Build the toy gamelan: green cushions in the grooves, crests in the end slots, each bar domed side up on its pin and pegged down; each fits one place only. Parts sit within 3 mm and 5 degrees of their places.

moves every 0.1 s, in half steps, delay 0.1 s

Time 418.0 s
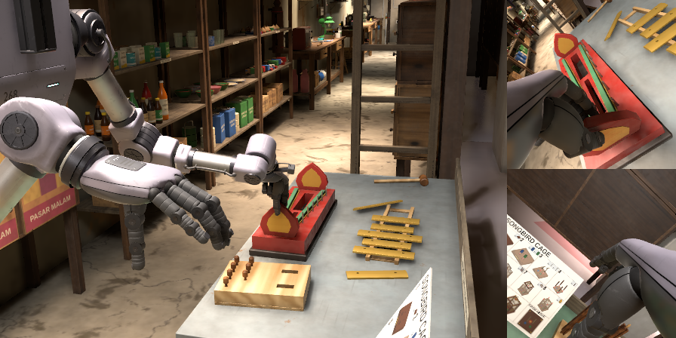C517 R475578410534593490592465485096t515488623i526605624m505606625r484606622l460602603e377596426 L514652638500600498465498406015t515470624i522440625m505440625r488457556l472460551e423596617

Lt500506500i501493500m500492500r500501503l500501502
L500496500r500501505l500501504
L500482500t500503500r500501505l500501505
L500462500t500499500r500501506l500501505
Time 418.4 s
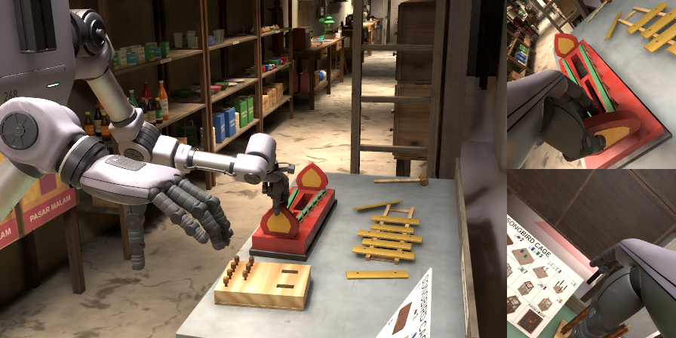C517 R475578410534593490592465485096t515488623i526605624m505606625r484606622l460602603e377596426 L514650638500600498465498406027t515475624i522433625m505433625r488458560l473461554e423595618

L503446493500496500500i500499500r500501505l500501504
L505442483500494500500r500501504l500501504
L509464470502490500500
L512492463502488500500r500501501
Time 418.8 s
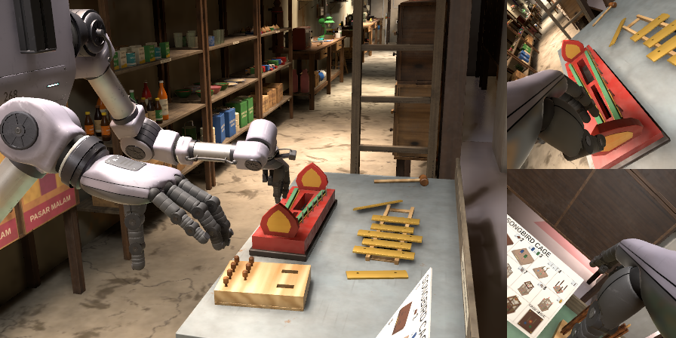C517 R475578410534593490592464485096t515488623i526605624m505606625r484606622l460602603e377596426 L515640636500600499468499405026t515474624i522433625m505433625r489459565l473462559e424594620

L507508470500490502500
hold
hold
hold
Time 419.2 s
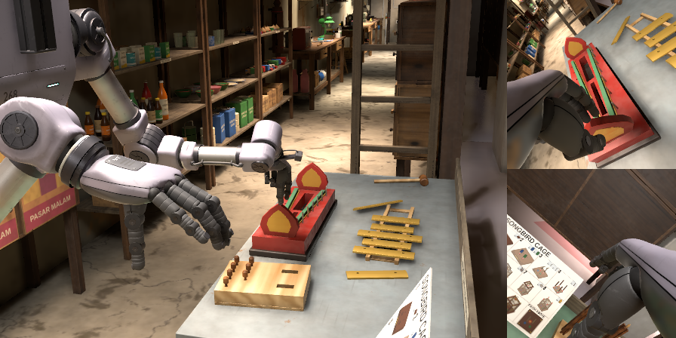C517 R475578410534593490592465485096t515488623i526605624m505606625r484606622l460602603e377596426 L516641632500600499473499404026t515474624i522433625m505432625r489460566l473462559e427596614

hold
hold
Lt500501501i500498501m500501500
Lt500509502i501489503m500509494
Lt500523502i502476502m500519478
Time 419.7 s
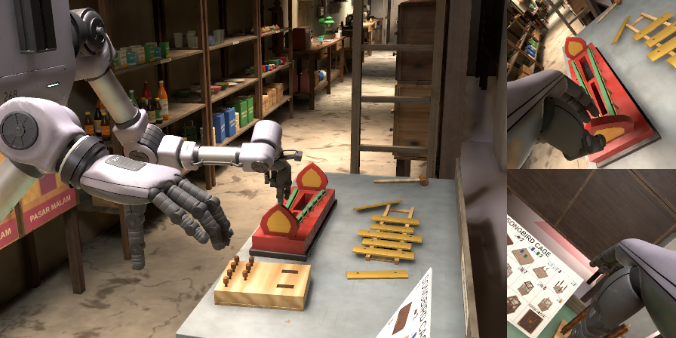C517 R475578410534593490592465485096t515488623i526605624m505606625r484606622l460602603e377596426 L516641632500600499473499404027t515474625i522431626m505433625r489460566l473462559e427596614

Lt500532499i503469499m500521462
Lt501530497i503474497m500512460
Lm500505472
Lm500502489
